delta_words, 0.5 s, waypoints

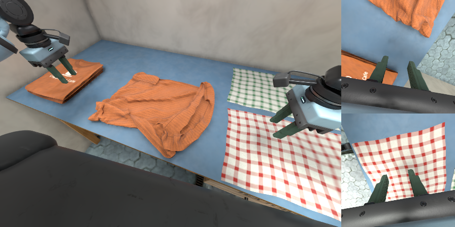R 313 293 161, -1 100 0, 32 1 95, 43. L -415 286 390, 0 100 0, -14 0 -99, 43. Base. Head 14 54. Camera 1255, 0 81 58, 100 0 0

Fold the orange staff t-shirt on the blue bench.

R near 1 tipaway 0 L left 1 near 1 tipaway 0 B498493516 E500499
